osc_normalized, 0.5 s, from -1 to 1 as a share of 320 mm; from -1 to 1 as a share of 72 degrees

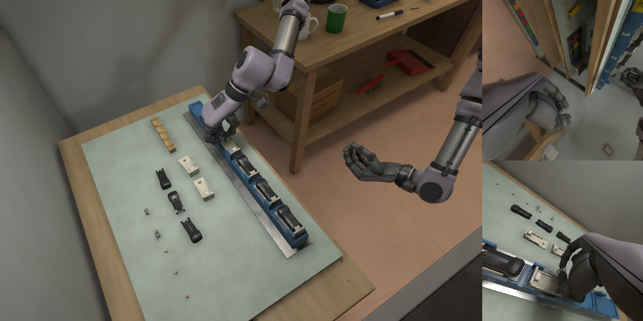R 223 -399 88, 0 -1 -100, 68 -73 0, 0, tips 15 36 108, 22 56 109, 5 44 63, -12 43 56, -28 40 51. L 100 -61 41, -45 -80 40, -11 50 86, 10, tips 15 -34 124, 22 -59 125, 5 -59 125, -12 -60 122, -31 -61 110. Base. Camera 716 -111 707, -56 -27 -78, -37 93 -5

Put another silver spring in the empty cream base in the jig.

[-0.064, -0.015, -0.018, 0.000, 0.000, 0.000, 0.99, 0.000, 0.000, 0.000, 0.000, 0.000, 0.000, 0.000, 0.000, 0.000, 0.000, 0.000, 0.000, 0.000, 0.000, 0.000, 0.000, 0.000, 0.000, 0.000, 0.000, 0.000, 0.80, 0.000, 0.000, 0.000, 0.000, 0.000, 0.000, 0.000, 0.000, 0.000, 0.000, 0.000, 0.000, 0.000, 0.000, 0.000, 0.000, 0.000, 0.000]
